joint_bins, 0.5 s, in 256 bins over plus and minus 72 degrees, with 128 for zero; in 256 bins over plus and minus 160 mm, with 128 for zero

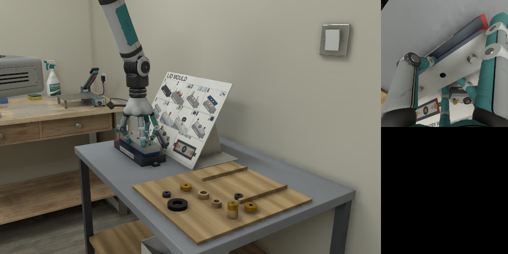R joints 6 51 103 -1 26 21, 570 -52 58, -1 0 -100, 89 -45 0, 56, tips 0 -38 146, 110 -37 131, 19 30 146, -19 30 146, -111 -36 131. Torso joints 842. Base. Camera -347 -787 413, 84 48 -26, 50 -87 1

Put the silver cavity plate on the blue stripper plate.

128 126 129 128 129 128 97 128 105 137 128 128 128 136 145 135 121 144 135 128 128 128 128 128 128 128
